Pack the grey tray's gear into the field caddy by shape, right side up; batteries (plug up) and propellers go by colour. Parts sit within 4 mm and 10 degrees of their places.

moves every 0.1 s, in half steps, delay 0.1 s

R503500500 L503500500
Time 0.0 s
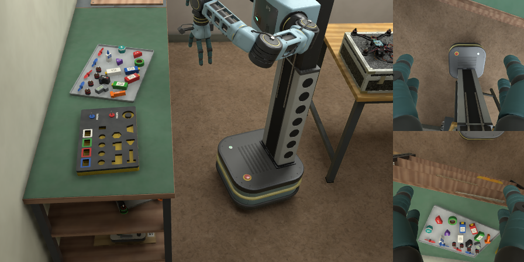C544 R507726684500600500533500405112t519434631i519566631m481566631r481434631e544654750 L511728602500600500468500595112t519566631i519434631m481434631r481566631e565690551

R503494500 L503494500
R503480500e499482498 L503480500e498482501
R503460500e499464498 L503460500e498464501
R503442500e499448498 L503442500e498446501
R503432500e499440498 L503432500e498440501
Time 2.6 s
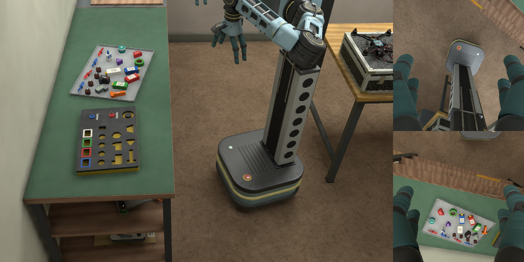C544 R507709684500600500533500405112t519434631i519566631m481566631r481434631e544637750 L539712579499600500437499578112t519566631i519434631m481434631r481566631e594678534

L631502401499454498500
L630502399499454498500
L629502402499454498500
L629502402499454496500e659542545
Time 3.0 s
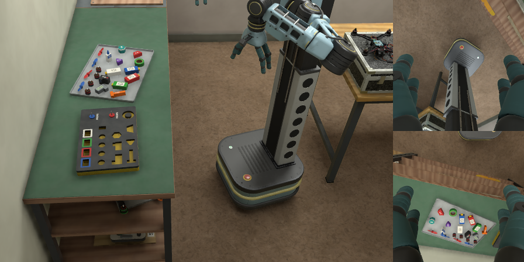C544 R507709684500600500533500405112t519434631i519566631m481566631r481434631e544637750 L556712566499600500422499563112t519566631i519434631m481434631r481566631e621683533

L626504405500456497500
L620504409500458497500e633528568
L604502422499464498500e611508569
L584500439498470497500e587494559
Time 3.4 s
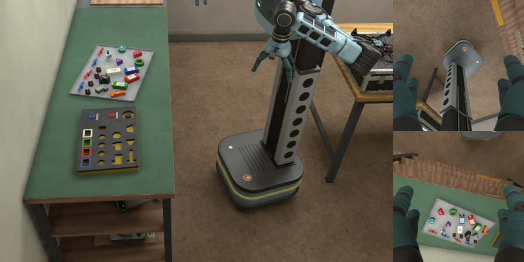C544 R507709684500600500533500405112t519434631i519566631m481566631r481434631e544638750 L577713550499600501409498541112t519566631i519434631m481434631r481566631e644689541

L557500460
hold
hold
hold
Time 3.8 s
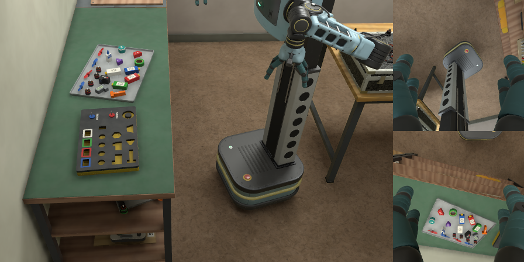C544 R507709684500600500533500405112t519434631i519566631m481566631r481434631e543637749 L586713544500600500405500531112t519566631i519434631m481434631r481566631e655689549

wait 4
L502498503
L502496503
hold
hold
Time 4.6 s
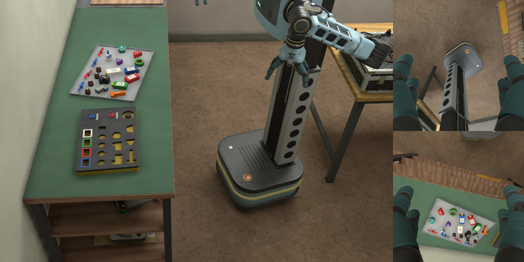C544 R507709684500600500533500405112t519434631i519566631m481566631r481434631e543637749 L586713543500600500405500531112t519566631i519434631m481434631r481566631e655689549

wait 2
R500498503
R491494509497504502500
R474488518492508506500
R449478536482514510500e519520538
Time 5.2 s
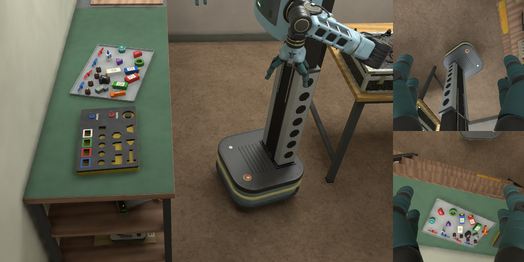C544 R507708684500600500532500405112t519434631i519566631m481566631r481434631e543637750 L586712543500600500405500531112t519566631i519434631m481434631r481566631e655689549

R425470557476520514500e528532554
R405464581468528517500e534548569
R390466604463532521500e537566581
R380478625457536523500e536588587
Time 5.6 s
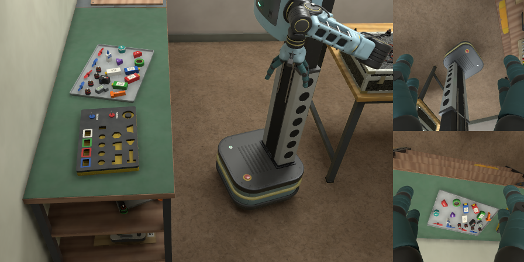C544 R497705690494599489524491403112t519434631i519566631m481566631r481434631e547641757 L586713543500600500405500531112t519566631i519434631m481434631r481566631e655689549

R376498640454536522500
R378530646455534519500e521630583
R382568639457530515500e502648569
R388608612461522510500e481656550
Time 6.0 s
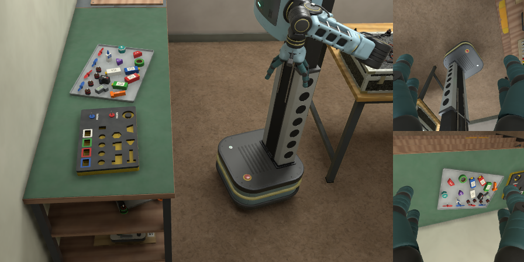C544 R478702709480593468508470405112t519434631i519566631m481566631r481434631e551656770 L586712543500600500405500531112t519566631i519434631m481434631r481566631e655689549

R395646573467512506500e458660527 L501500502
R403672522476500504500
R409686468487488502500e414648475
R418686421498476504500e396624448
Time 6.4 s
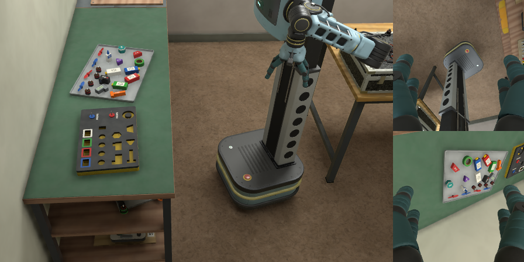C544 R461720723474584452502451413112t519434631i519566631m481566631r481434631e547680776 L586712544500600500405500531112t519566631i519434631m481434631r481566631e655689549

R425672386512464506500e385594427
R432648364524456513500e381562410
R440618362534450518500e384532400
R444588371542448522500e392508395
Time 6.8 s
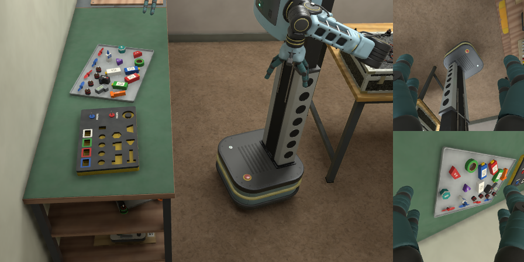C544 R449747710480584449516451414112t519434631i519566631m481566631r481434631e531697767 L586712544500600500405500531112t519566631i519434631m481434631r481566631e655689549

R445562390546450527500e406490397
R445536411548452530500e420472402
R446516433545458530500e436464413
R450500452541466527500e449462423
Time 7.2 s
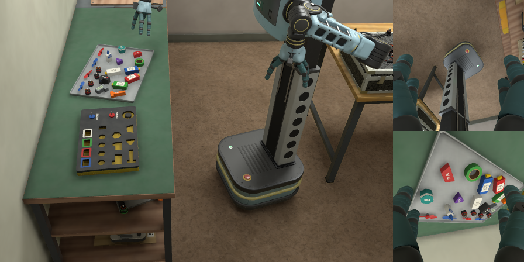C544 R442759693483590460540469413112t519434631i519566631m481566631r481434631e516698752 L586712544500600500405500531112t519566631i519434631m481434631r481566631e655689549

R457490469534474525500e463466440
R469488483525482519500e476474458
R481490491516488513500
hold
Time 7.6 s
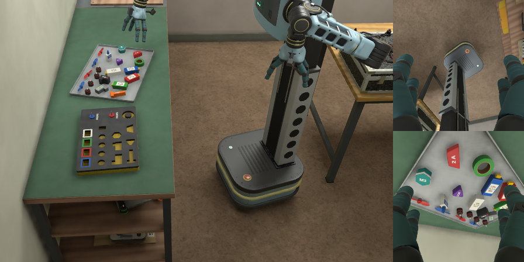C544 R434760686475594477559496419112t519434631i519566631m481566631r481434631e509693742 L586713543500600500405500531112t519566631i519434631m481434631r481566631e655689549

hold
hold
R501500502500500500500
hold
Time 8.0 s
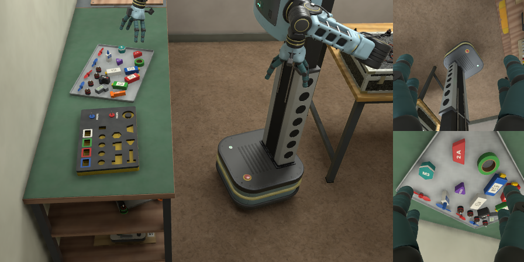C544 R432759685473594479561500421112t519434631i519566631m481566631r481434631e509692740 L586712544500600500405500531112t519566631i519434631m481434631r481566631e655689549

Rt500501500i500499500m500499500r500501500
R503506500t500512500i500488500m500488500r500512500
R504518502
R506532501t500511500i500489500m500489500r500511500
R504546502t500511499i500490499m500490499r500510499
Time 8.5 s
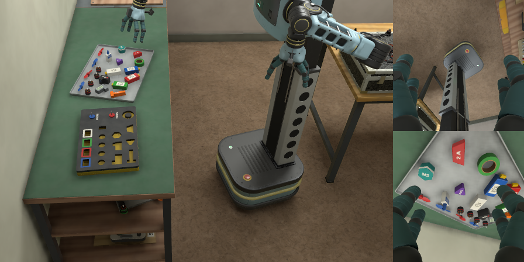C544 R432760685473594479561500421094t519445631i519556632m481556632r481444632e509692740 L586712544500600500405500531112t519566631i519434631m481434631r481566631e655689549

R504554502t500511500i500489500m500489500r500511500
R502558503t500511500i500489500m500489500r500511500
R502560503t500512500i500489500m500489500r500511500
R503558500t500512500i500489500m500489500r500511500
